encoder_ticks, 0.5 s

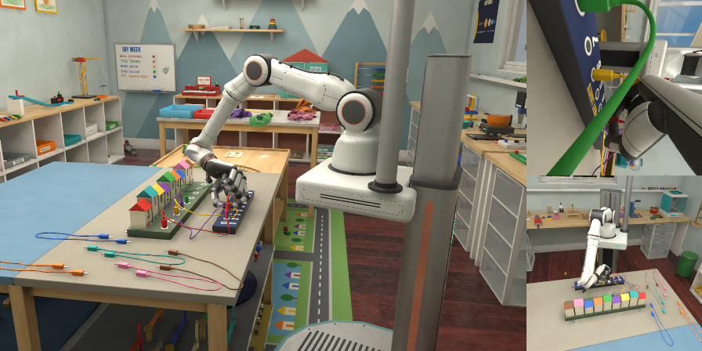R joints 5 68 76 -26 129 85, 461 87 811, -34 75 -57, -94 -32 14, 0, tips 24 52 154, 26 80 157, 9 64 89, -15 62 79, -31 60 72. Torso joints 576. Base. Camera -274 1303 1338, 43 -86 -28, -89 -45 2
2107,2817,2913,1748,3514,3018,0,24,52,154,26,80,157,9,64,89,-15,62,79,-31,60,72,576,0,0,2048

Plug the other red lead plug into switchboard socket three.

2106,2818,2912,1748,3514,3018,0,26,63,150,28,69,151,9,63,89,-14,61,79,-30,59,73,576,0,0,2048
